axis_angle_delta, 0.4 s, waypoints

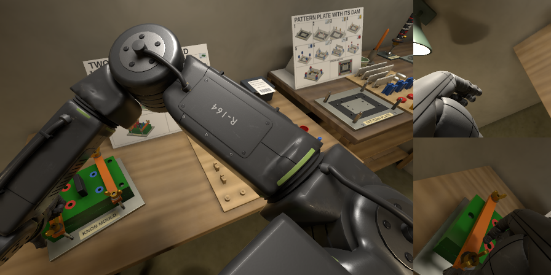R 445 116 103, 0 -1 -100, 100 -7 0, 34, tips 32 9 102, 10 74 104, 5 36 62, -8 34 55, -18 33 50. L 476 342 345, 0 0 -100, -100 0 0, 81, tips 13 10 103, 18 -89 104, 3 -90 105, -11 -90 102, -24 -88 86. Base. Head -38 46. Camera 117 -48 537, 55 -43 -72, -62 -78 0

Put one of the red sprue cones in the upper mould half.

right position: 0.4 -2.3 3.8; rotation: 0.03 -0.03 1.00 6.3; gripper: 3.7; thumb: -1.9 -0.3 0.2; index: 0.3 -0.1 0.1; middle: 0.0 0.0 0.0; ring: 0.0 0.0 0.0; little: 0.0 0.0 0.0
left position: 0.0 0.2 -0.1
base: 0.0 0.0 0.0
